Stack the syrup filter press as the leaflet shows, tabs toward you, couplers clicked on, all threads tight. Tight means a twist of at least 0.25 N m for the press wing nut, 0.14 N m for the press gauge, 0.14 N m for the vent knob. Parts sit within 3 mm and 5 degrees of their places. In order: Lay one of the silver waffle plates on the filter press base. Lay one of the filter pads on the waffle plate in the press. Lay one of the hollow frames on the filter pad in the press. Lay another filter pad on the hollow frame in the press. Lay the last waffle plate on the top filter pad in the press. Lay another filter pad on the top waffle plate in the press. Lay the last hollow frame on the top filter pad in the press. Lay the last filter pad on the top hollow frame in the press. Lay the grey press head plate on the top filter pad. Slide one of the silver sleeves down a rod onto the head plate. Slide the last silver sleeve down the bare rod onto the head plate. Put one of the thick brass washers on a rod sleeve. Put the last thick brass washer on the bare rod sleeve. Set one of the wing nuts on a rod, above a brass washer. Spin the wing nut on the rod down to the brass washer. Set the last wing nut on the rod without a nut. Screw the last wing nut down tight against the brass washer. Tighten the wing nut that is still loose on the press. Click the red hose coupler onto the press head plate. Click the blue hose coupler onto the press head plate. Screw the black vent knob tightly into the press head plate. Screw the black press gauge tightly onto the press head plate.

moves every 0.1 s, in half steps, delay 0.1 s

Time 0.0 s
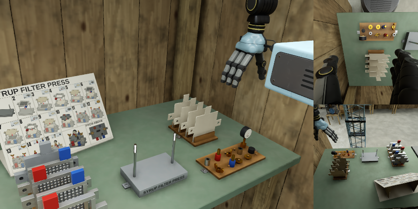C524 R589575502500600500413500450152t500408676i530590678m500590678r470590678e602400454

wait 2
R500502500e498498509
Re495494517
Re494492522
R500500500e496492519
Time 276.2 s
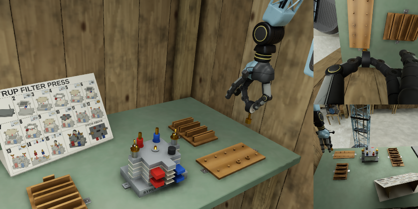C524 R598597497499600501444499583015t500479675i530599674m500518677r470607671e619425451

R432432462i500497502
R407464451
R396486447
R393496443
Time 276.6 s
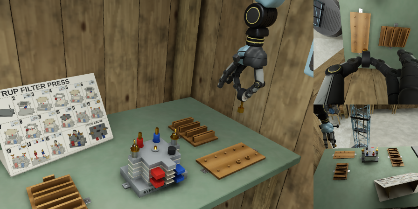C524 R583584489499600501444499583015t500479675i530596676m500518677r470608670e611412443

R393498439
R393500439
R391500440
R391498442
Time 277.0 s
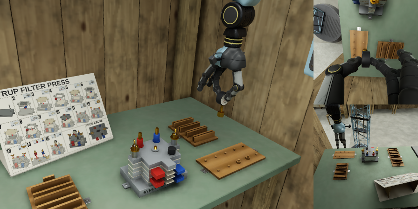C524 R560584476499600500445499583015t500479675i530595677m500518677r470608670e592409438

R393498443
R395498441
R393498441
R393498441
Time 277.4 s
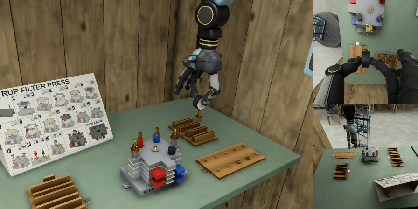C524 R537584463500600500445500583015t500479675i530595677m500518677r470608670e574409430

R393498441
R397500442
R402504448
R425522458
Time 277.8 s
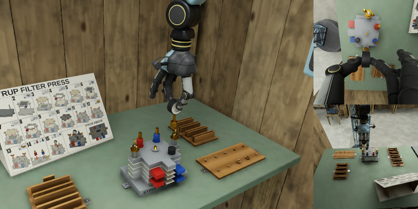C524 R514584451500600500445500583015t500479675i530595677m500518677r470608670e558410421

R450544473
R475554487
R493548495
R500530498
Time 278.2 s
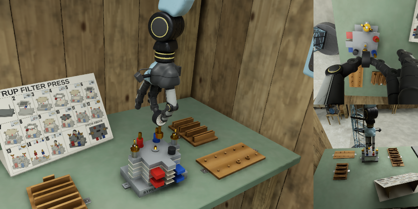C524 R504593446500600500445500583015t500479675i530595677m500518677r470608670e547418418

R502510500
hold
hold
R500500500
R495502497
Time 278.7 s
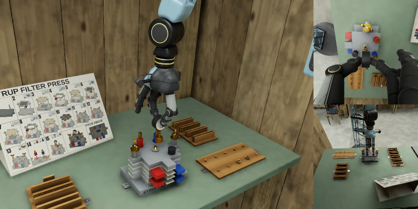C524 R505596446500600500444500583015t500479675i530595677m500518677r470608670e545421419

R492506491502500502500
R490506490505500503500
R490506490
R495508493
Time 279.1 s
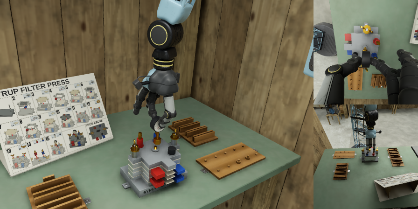C524 R503597445498600502444498583015t500479675i530595677m500518677r470608670e543421417

R500514498
R500518502
R500518500
R500512500
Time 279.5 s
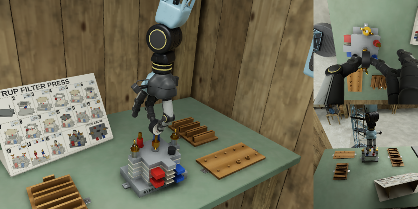C524 R502600444498600502444497583015t500479675i530595677m500518677r470608670e541424417

hold
hold
R500498500t500510497m500484494
Rt500499500m500499500
Rm500501500
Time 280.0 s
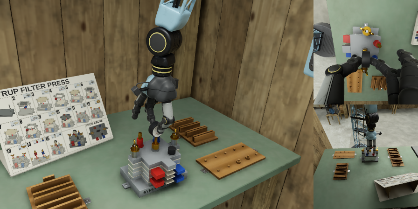C524 R502601444498600502444497583017t500478675i530595677m500518678r470608670e541425417

R500498498
Rt500500499m500500499
R500500500t500499499m500500499
R497502507498500498500t500495500i500502499m500504500r500501499
R488502512495498497500t500490500i500515491m500510500r500509494
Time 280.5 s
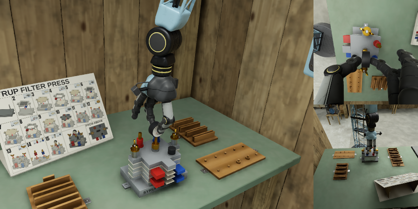C524 R502601444498600502444497583021t500476675i530595677m500520678r470608670e541425417

R469502508t500486500i500521488m500512500r500513490e500518510
R451502501498500498500t500487500i500522486
R445500511t500491500i500515489m500504500r500509493
R451500532t500496500r500506495
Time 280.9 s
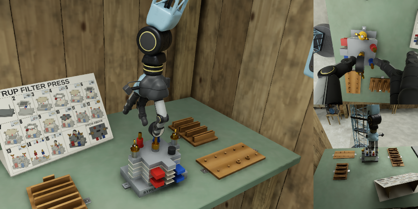C524 R495602445500600499444501583048t500460676i530618663m500532678r470619662e540428419

R475500552t500499500i500505496
R501500559t500503500i500504496r500502498
R526500550t500505500
R548502540t500506500
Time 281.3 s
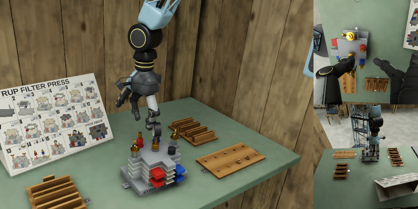C524 R490602455500600499444501583051t500458676i530623658m500532678r470624658e541433422

R562504515t500504500r500503497
R563504490
R548502462t500500501
R528500446
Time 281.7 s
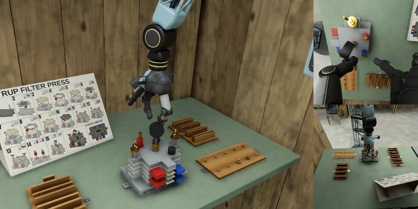C524 R502602457500600499444501583043t500465675i530625657m500532678r470622659e546431426

R501500443t500498501
R478500447
R456500464
R444500482t500499500
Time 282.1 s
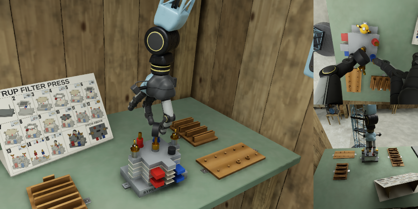C524 R501602446500600500444500583045t500464676i530625657m500532678r470622659e543427421

R445502511
R455502533
R475500552
R499500559t500502499
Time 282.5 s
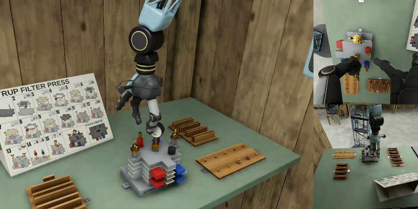C524 R490602449500600499444501583047t500462676i530625657m500532678r470622659e539431419

R526500552t500503499
R546500538
R560502513t500501500
R561502488
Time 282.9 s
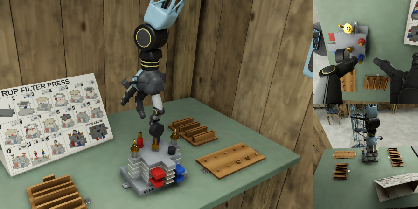C524 R496602459500600499444501583043t500466675i530625657m500532678r470622659e543433424

R546500465t500498501
R527500448
R501500443t500497501
R477500445t500497501
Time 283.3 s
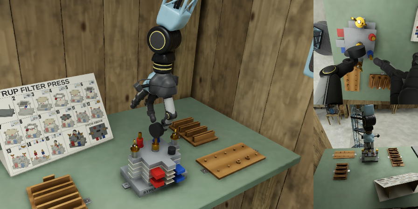C524 R504602451500600500444500583043t500466676i530625657m500532678r470622659e546428424

R456500464
R444500484t500498500
R445502511
R455502533
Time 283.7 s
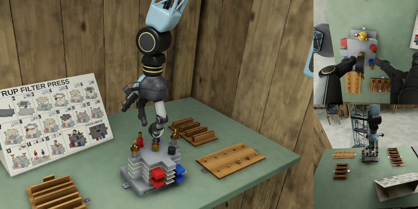C524 R495602445500600500444500583047t500462677i530625657m500532678r470622659e540429418

R475500552t500502499e511522524
R499500557t500503499e523518532
R526500552t500504499e528508531
R546500538e532496526
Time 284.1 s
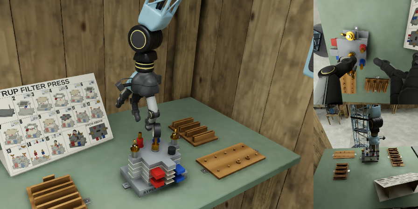C524 R490603455500600499444501583046t500463676i530625657m500532678r470623659e540433422

R560502515t500502500e530486519
R561502490e522478508
R546502465t500499501e507474493
R527500448t500497501e492476479
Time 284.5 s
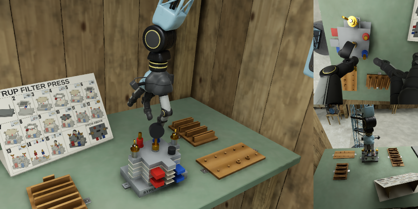C524 R503603456500600499444500583041t500468675i530625657m500532678r470623659e546430425

R501500441e478484470
R482500447t500496501e474490468
R481500467e480496479
Re493500493
